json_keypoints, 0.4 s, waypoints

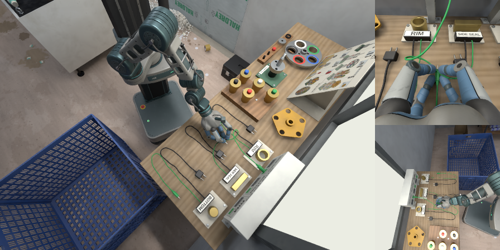R 619 173 32, 69 27 -67, -18 -83 -52, 19, tips 0 -18 156, 16 0 155, 0 20 157, -20 0 157. Base. Camera 798 -79 834, -36 14 -92, 41 91 -2
{"arm": {"points": [536.4, 140.5, 112.4, 622.9, 189.0, 42.1, 615.7, 156.6, 21.7], "thumb": [0.0, -18.2, 156.1], "index": [16.2, 0.0, 155.1], "middle": [0.0, 19.8, 156.7], "ring": [-19.8, 0.0, 156.7]}, "base": [0.0, 0.0, 0.000]}

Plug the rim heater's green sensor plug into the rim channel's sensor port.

{"arm": {"points": [533.4, 140.2, 133.4, 619.9, 187.6, 62.6, 613.4, 157.9, 43.9], "thumb": [0.0, -18.4, 156.4], "index": [17.1, 0.0, 155.5], "middle": [0.0, 16.3, 155.4], "ring": [-16.4, 0.0, 155.4]}, "base": [0.2, 0.0, 0.000]}
